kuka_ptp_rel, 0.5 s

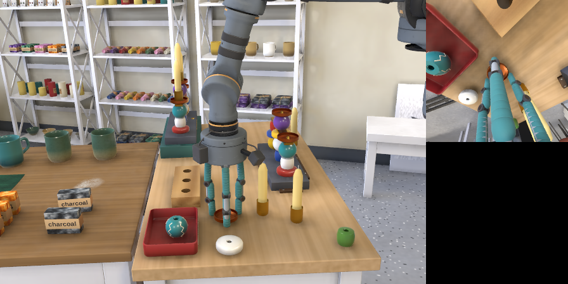R joints -37 1 72 92 -5 19 -19, 497 317 16, 0 0 -100, 77 -64 0, 55. Torso joints 873. Base. Camera -155 914 519, 71 -61 -35, -66 -75 -3

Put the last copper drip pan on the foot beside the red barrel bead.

PTP_REL {A1 1.38, A2 -0.61, A3 -7.71, A4 4.17, A5 -0.33, A6 4.52, A7 -3.71}
GRIP(53.2)
